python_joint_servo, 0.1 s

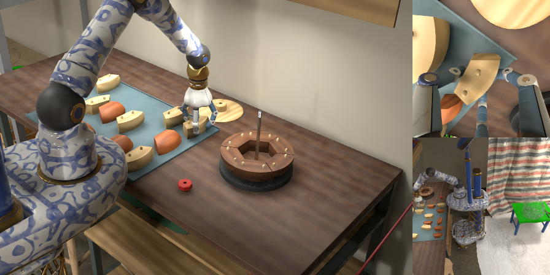R joints -14 48 -15 95 18 39 76, 570 24 34, 0 0 -100, 6 -100 0, 54, tips 0 -40 146, 26 19 145, -26 19 145. Torso joints 578. Base. Camera -479 -956 918, 62 56 -54, 67 -74 1
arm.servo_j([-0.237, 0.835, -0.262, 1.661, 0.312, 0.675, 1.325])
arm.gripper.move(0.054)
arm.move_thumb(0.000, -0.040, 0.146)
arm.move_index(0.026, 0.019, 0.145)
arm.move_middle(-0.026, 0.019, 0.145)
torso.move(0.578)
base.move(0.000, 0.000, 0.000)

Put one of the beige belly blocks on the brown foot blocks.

arm.servo_j([-0.241, 0.810, -0.270, 1.664, 0.305, 0.697, 1.328])
arm.gripper.move(0.039)
arm.move_thumb(0.000, -0.022, 0.142)
arm.move_index(0.017, 0.006, 0.141)
arm.move_middle(-0.018, 0.006, 0.140)
